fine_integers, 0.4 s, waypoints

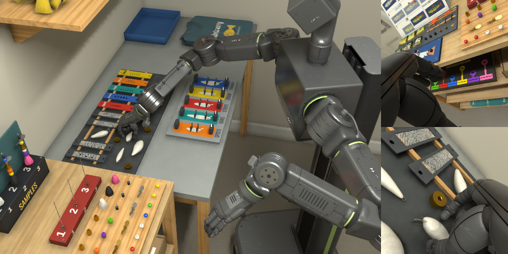R 655 -208 846, 3 -1 -100, 98 -22 3, 19, tips 12 18 105, 13 61 106, 5 37 62, -8 34 56, -18 33 50. L 381 390 1072, 0 0 -100, -99 -17 0, 81, tips 13 10 103, 18 -89 104, 3 -90 105, -11 -90 102, -24 -88 86. Base. Camera 519 1006 1963, -7 -74 -67, -99 11 -2
65515,-20834,84600,24306,19488,357,1860,1243,1780,10486,1263,6140,10555,513,3660,6242,-820,3384,5557,-1812,3272,5004,38109,39021,107217,-24034,20225,44,8060,1268,1035,10330,1773,-8903,10426,334,-8953,10525,-1053,-9011,10210,-2365,-8788,8574,0,0,0

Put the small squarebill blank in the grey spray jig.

65490,-20849,84313,24299,19507,341,453,1247,2770,10489,1273,5117,10562,507,3698,6278,-822,3387,5522,-1770,3270,4941,38099,39011,107225,-24023,20215,48,8060,1268,1035,10330,1773,-8903,10426,334,-8953,10525,-1053,-9011,10210,-2365,-8788,8574,0,-3,-1
